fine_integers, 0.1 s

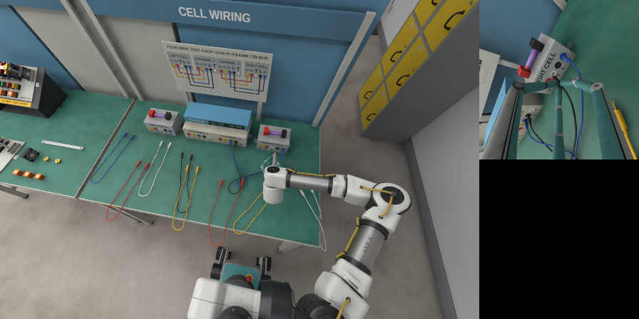R 656 -57 75, 84 3 -55, -55 -2 -84, 6, tips 0 -9 198, 9 4 199, -9 4 199. Base. Camera 125 7 987, 47 10 -88, 20 -98 0
65558,-5722,7532,-16449,15896,-8580,634,0,-924,19827,865,420,19878,-898,408,19912,0,0,0

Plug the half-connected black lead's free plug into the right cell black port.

66940,-7585,6044,-16234,16150,-8807,324,0,-961,19822,661,403,19827,-634,389,19839,1,-13,-1
